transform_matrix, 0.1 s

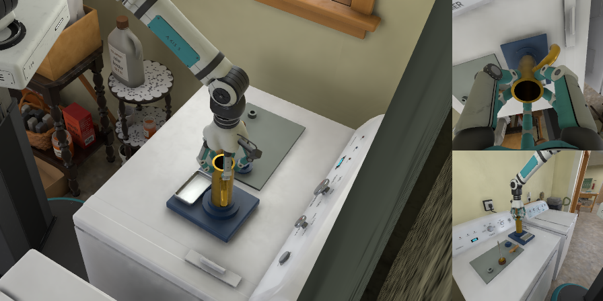R 682 -165 191, 0 0 -100, -100 3 0, 49, tips 0 -32 145, 30 -9 145, 19 26 146, -20 26 145, -31 -10 145. Base. Camera 791 -1041 1190, -8 68 -73, 98 17 5
matrix: -0.027 -1.000 -0.002 0.682 -1.000 0.027 0.000 -0.165 0.000 0.002 -1.000 0.191; gripper: 0.049; thumb: 0.000 -0.032 0.145; index: 0.030 -0.009 0.145; middle: 0.019 0.026 0.146; ring: -0.020 0.026 0.145; little: -0.031 -0.010 0.145
base: 0.000 0.000 0.000

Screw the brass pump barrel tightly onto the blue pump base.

matrix: -0.023 -1.000 -0.002 0.682 -1.000 0.023 0.000 -0.165 0.000 0.002 -1.000 0.192; gripper: 0.034; thumb: 0.000 -0.013 0.136; index: 0.005 0.000 0.131; middle: 0.000 0.003 0.129; ring: -0.001 0.005 0.130; little: -0.005 -0.001 0.132
